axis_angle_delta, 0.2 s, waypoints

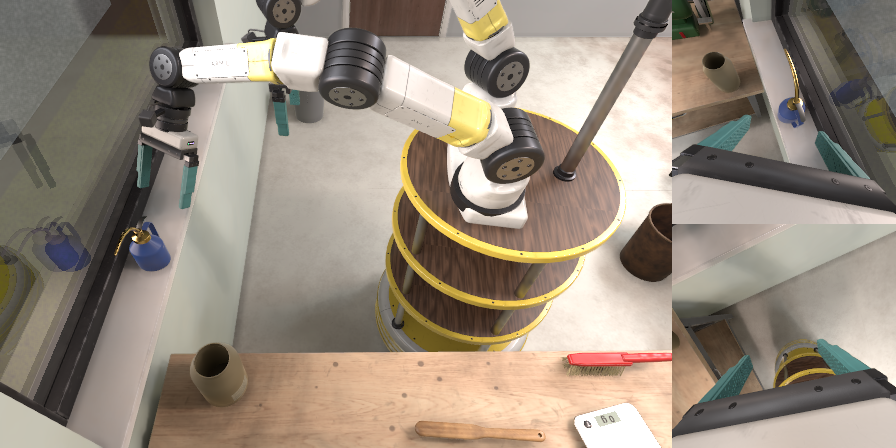R 577 76 350, 0 0 -100, 0 -100 0, 110. L 799 331 309, 18 47 -87, 93 -36 0, 110. Camera 336 904 986, 9 -62 -78, -99 -16 1

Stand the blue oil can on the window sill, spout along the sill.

right position: 0.0 0.0 0.0; rotation: 0.42 -0.90 -0.07 0.1
left position: -2.3 -1.0 1.3; rotation: -0.38 0.85 0.37 0.3
